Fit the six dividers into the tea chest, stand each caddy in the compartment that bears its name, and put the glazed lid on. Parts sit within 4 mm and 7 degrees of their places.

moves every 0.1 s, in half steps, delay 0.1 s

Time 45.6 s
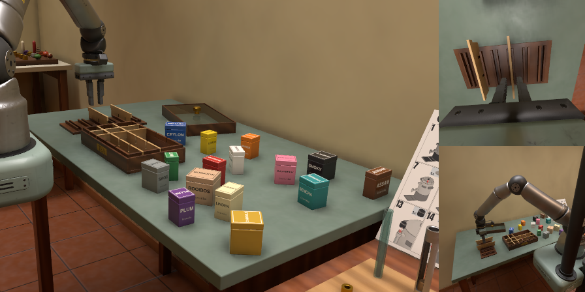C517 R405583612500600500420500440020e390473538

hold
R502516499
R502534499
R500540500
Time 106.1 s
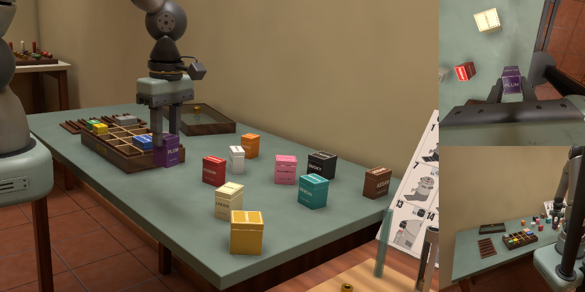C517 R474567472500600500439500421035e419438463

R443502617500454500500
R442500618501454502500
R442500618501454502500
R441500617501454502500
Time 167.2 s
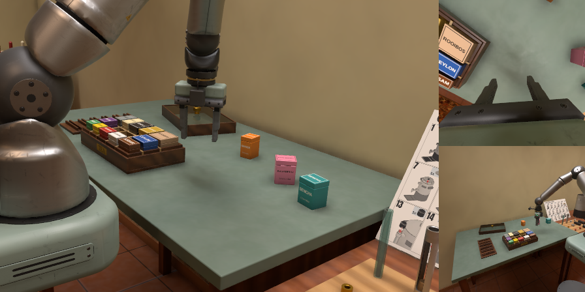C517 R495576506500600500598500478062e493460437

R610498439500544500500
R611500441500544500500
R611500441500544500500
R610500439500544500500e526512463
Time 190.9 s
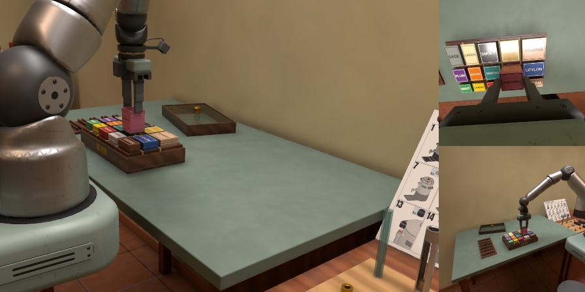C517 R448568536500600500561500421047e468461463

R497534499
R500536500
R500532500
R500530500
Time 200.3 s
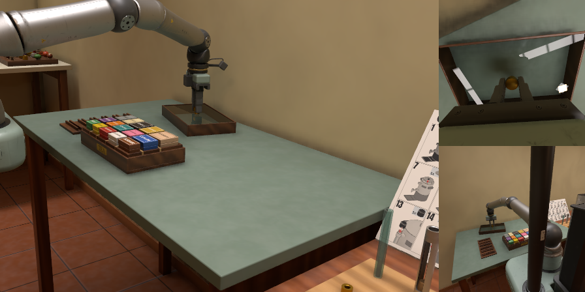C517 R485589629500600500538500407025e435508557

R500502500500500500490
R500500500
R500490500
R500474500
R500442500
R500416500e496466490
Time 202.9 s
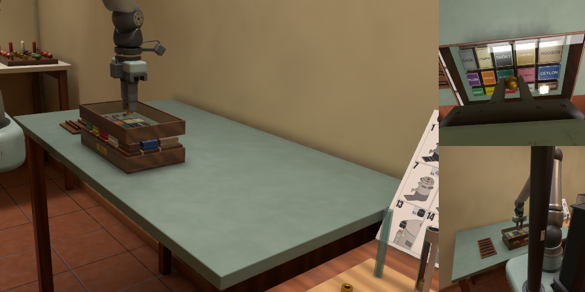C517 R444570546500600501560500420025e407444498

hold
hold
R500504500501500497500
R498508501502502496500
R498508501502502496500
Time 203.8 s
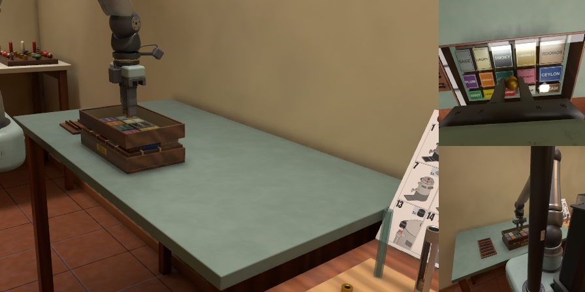C517 R444573545502600501560499420025e408444499

R499510498
R500508500
R500508500502500499500
R500506500
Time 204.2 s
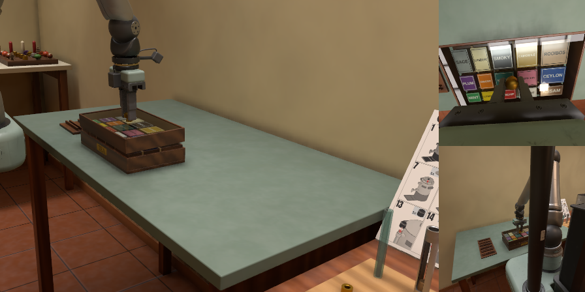C517 R444575545503600502560500420025e410445500

R503504501501500497500
R504502502
R502504503498500501500
R503506501498500504500
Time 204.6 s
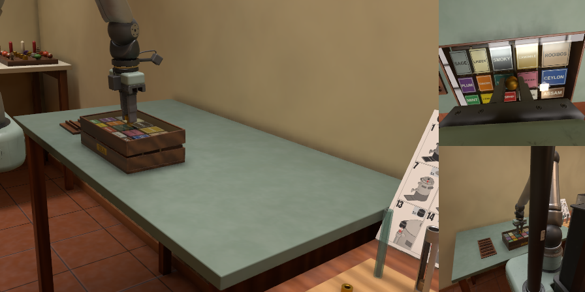C517 R444577546504600502560499420025e410445500

R503506501496500505500
R501506502498500504500
R498504501499500503500
hold
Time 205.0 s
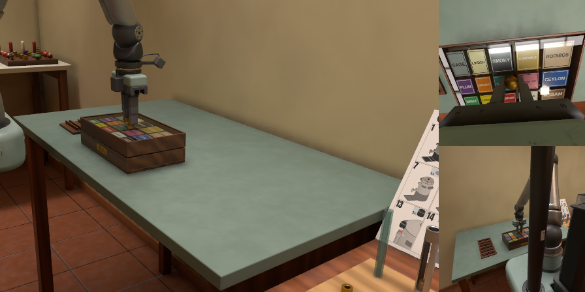C517 R444578546501600500560499420025e413447501

R500500500
hold
R500502500498500501515
hold
hold
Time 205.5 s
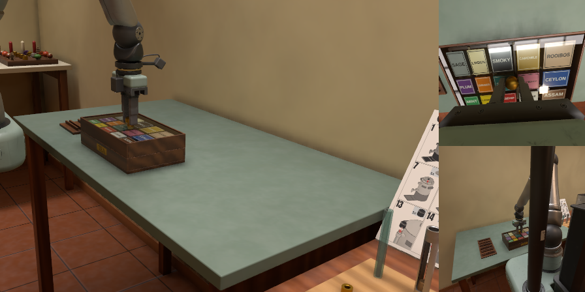C517 R444579546500600500560500420039e414447501

hold
R500498500
R500488500
R496472498502500499500
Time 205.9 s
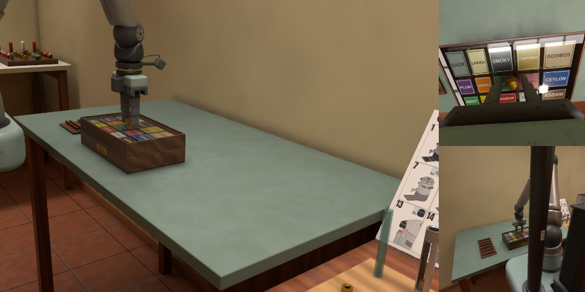C517 R444578546500600499560499420040e414448501

R481444488
R466418479e407456471
R463408478
R472414482
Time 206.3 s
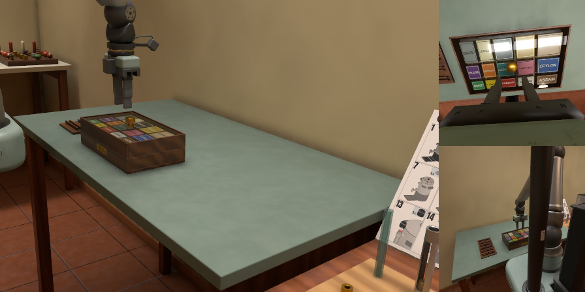C517 R439564543501600500560499420040e401441497

R482438490
R493464497
R500484500
R500494500
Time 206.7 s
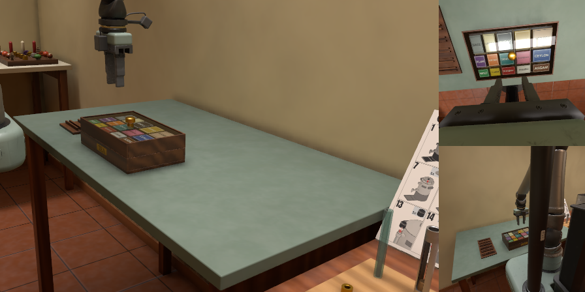C517 R436552541501600500560500420040e381435498

hold
hold
hold
hold
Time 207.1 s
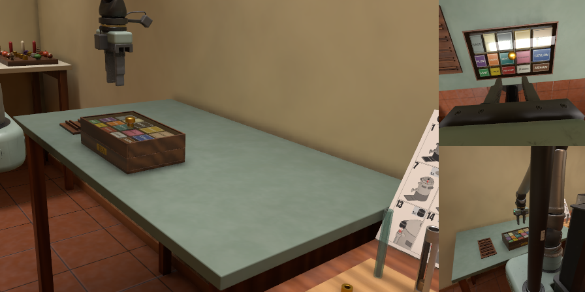C517 R436552541501600500560500420040e381435499

hold
hold
hold
hold
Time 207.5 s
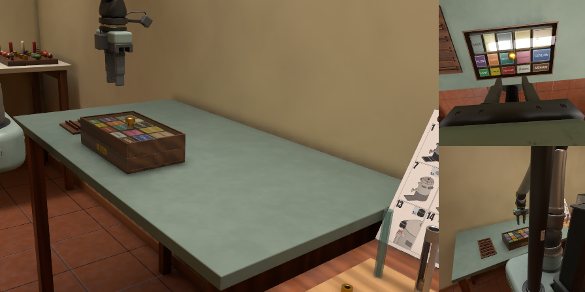C517 R436552541501600500560500420040e381435499

done
